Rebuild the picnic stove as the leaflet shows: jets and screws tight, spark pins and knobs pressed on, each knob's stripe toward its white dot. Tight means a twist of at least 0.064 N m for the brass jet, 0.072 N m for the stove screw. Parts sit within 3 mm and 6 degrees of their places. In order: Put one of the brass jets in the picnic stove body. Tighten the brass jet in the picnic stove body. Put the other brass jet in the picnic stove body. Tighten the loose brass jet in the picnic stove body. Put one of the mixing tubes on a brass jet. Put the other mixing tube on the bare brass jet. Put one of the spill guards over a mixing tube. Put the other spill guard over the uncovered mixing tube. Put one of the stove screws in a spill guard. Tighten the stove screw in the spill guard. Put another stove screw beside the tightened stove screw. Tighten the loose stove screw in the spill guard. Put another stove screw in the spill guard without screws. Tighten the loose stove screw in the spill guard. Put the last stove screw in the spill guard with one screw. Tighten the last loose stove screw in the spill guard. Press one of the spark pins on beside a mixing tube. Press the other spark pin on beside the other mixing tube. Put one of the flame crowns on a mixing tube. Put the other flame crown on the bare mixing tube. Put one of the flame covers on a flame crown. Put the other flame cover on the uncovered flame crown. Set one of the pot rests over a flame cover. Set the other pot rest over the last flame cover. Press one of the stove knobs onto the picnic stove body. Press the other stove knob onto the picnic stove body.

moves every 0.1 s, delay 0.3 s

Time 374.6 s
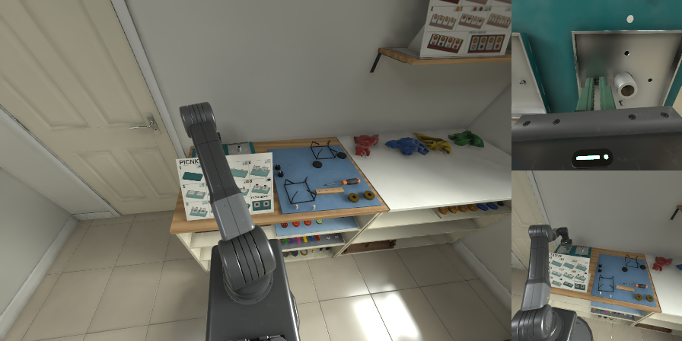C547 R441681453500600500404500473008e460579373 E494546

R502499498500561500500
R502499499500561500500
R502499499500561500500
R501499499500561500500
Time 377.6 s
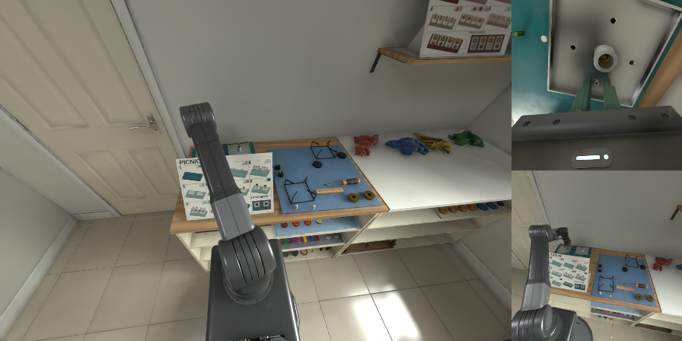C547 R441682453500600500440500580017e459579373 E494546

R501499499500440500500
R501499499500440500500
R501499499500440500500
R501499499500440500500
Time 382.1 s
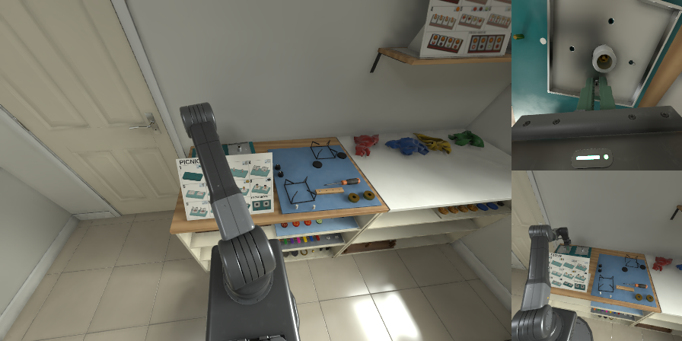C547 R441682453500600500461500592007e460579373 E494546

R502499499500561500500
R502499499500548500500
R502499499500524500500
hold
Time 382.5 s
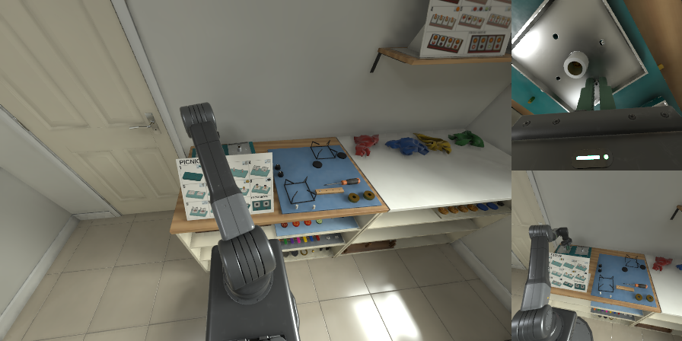C547 R441682453500600500547500588007e460579374 E494546

R502499499500501499500
hold
hold
R502499499500500500515
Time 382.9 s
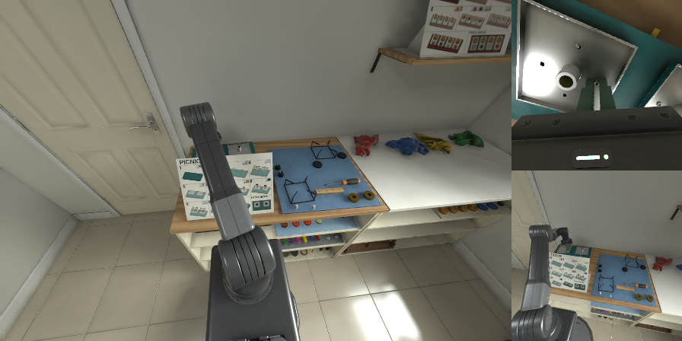C547 R441682453499600500579500561007e460579374 E494546

R502499499500500500509
hold
hold
hold
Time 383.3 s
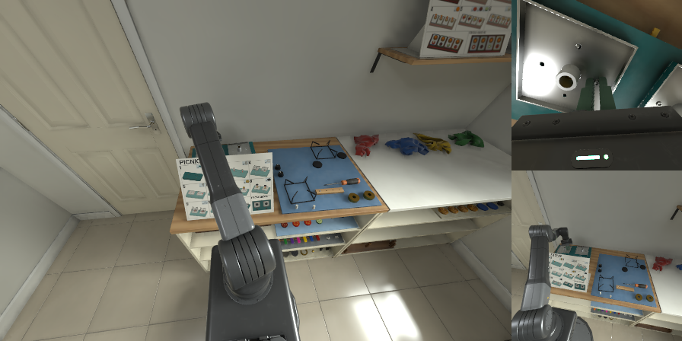C547 R441682453500600500579500561009e460579374 E494546

hold
R500499499500487500500
R500499499500464500500
R501499499500447500500
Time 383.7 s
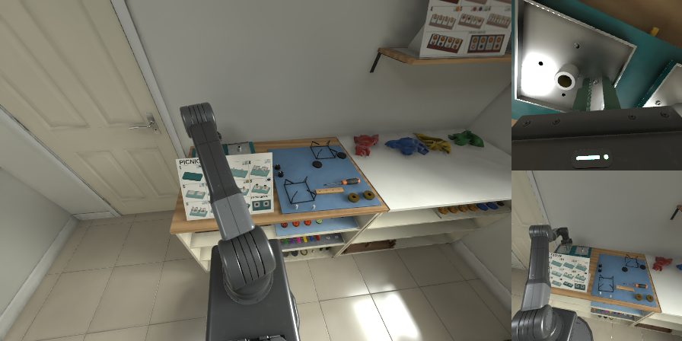C547 R441682453500600500579500561016e460579374 E494546

R501499499500441500500
R501499499500440500500
R501499499500440500500
R501499499500440501500
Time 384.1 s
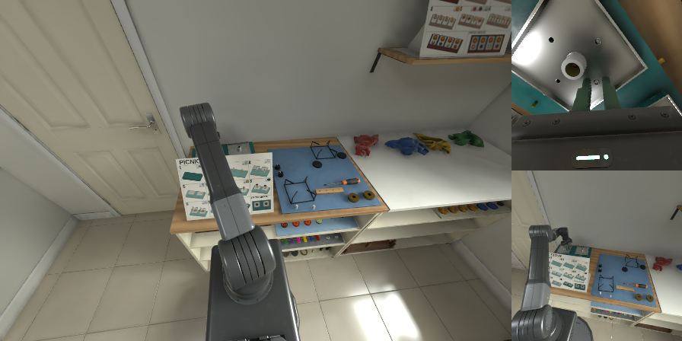C547 R441682453500600500535500594016e459579374 E494546

R501499499500440501500
R501499499500440500500
R501499499500440500500
R500499499500440500500
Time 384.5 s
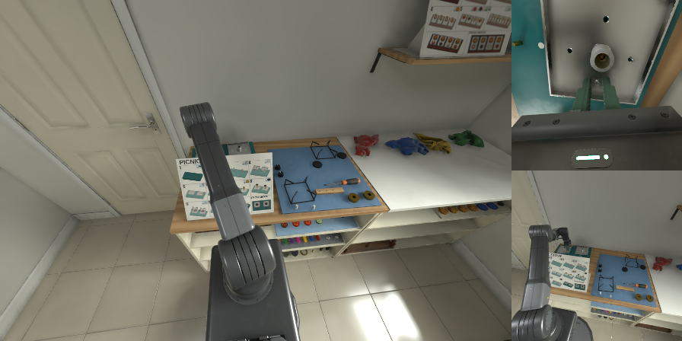C547 R441682453500600500459500591016e459579374 E494546

R501499500500440500500
R501499499500440500500
R501499499500440500500
R500499499500440500500
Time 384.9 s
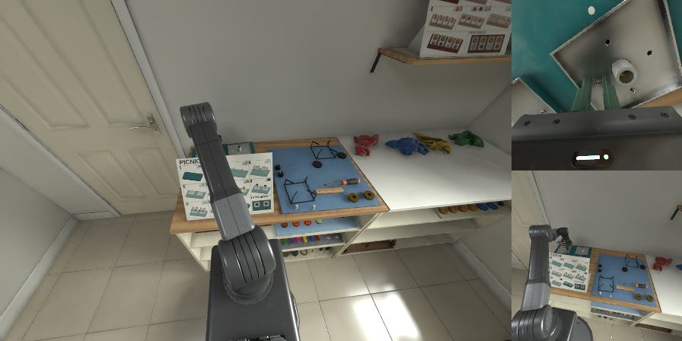C547 R441682453500600500401500515016e460579374 E494546

R500499499500440500500
R501499499500440500500
R501499499501440500500
R501499499501440500500
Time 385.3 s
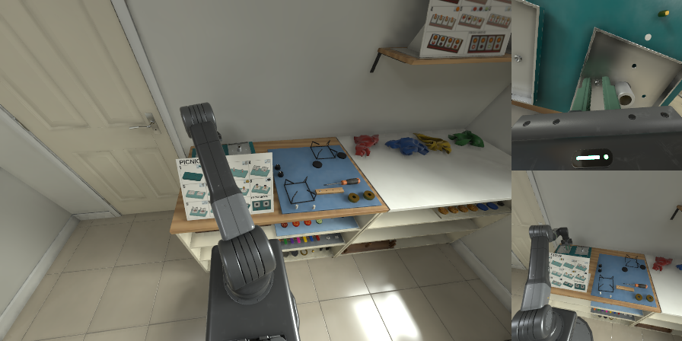C547 R441682453500600500426500433016e459579374 E494546

R501499499500440500500
R501499499500440500500
R501500500500440500500
R501499499500440500500
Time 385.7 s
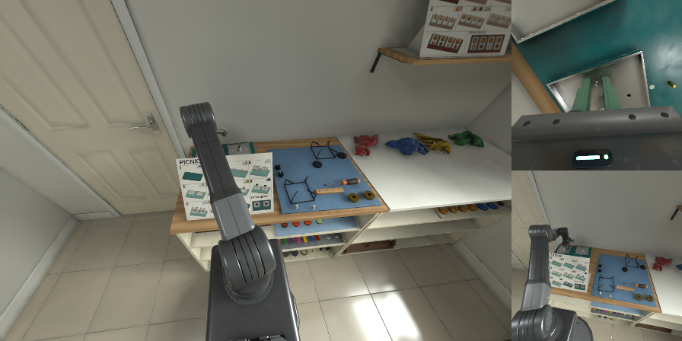C547 R441682453500600500505500400016e459579373 E494546

R501499499500440500500
R501498499500440500500
R501499499500440500500
R500499499500453500483
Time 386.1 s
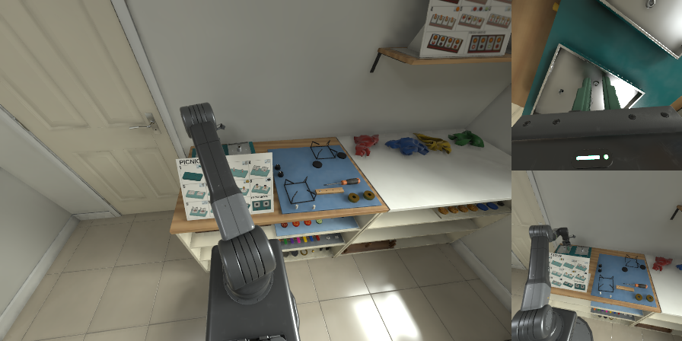C547 R441682453500600500581500441016e460579374 E494546

R500499499500477500500
hold
hold
hold
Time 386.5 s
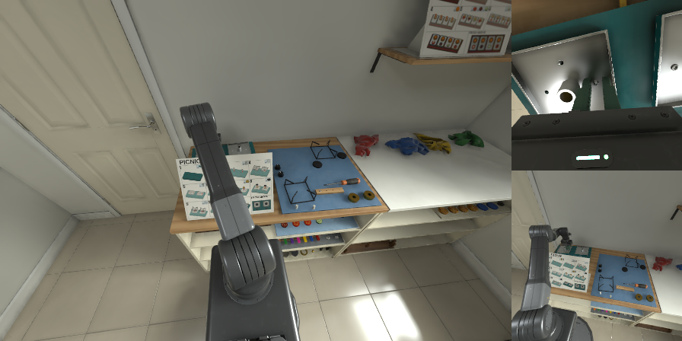C547 R441682453501600500599500511016e459579374 E494546

hold
R502499499500513500500
R502499499500537500500
R502499499501554500500
R502499499501559500500
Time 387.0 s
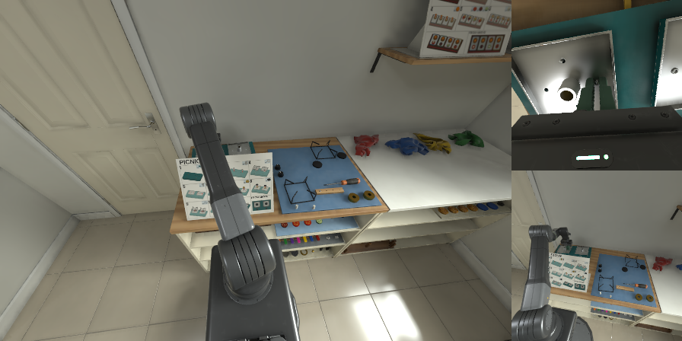C547 R441682453500600500599500511007e459579374 E494546

R502499499500560500500
R502499499500561500500
R502499499500561500500
R502499499500561500500
